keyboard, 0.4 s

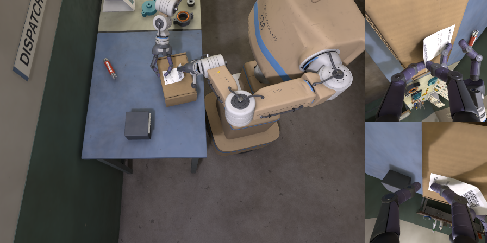R -125 997 587, -7 79 -61, 94 26 22, 18, tips 0 -18 146, 0 17 146. L -27 977 593, -48 78 39, -88 -46 -16, 0, tips 0 6 146, 0 -6 146. Base. Camera 1101, -2 95 32, 100 3 0

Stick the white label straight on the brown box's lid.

R> d1 f1 s1 z2 index 0 1 1 L> s1
